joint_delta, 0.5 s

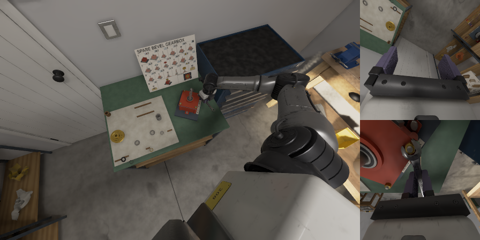R joints 15 69 -41 102 -117 72 39, 385 -463 929, -1 -1 -100, -21 -98 1, 13. L joints -23 135 28 92 130 -87 21, 486 395 1433, 0 0 -100, 0 100 0, 94. Torso joints 583. Base. Head -45 68. Camera 200 -40 1627, 26 -26 -93, -71 -71 0

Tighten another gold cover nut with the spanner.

R501465520506480535723495 B500500500
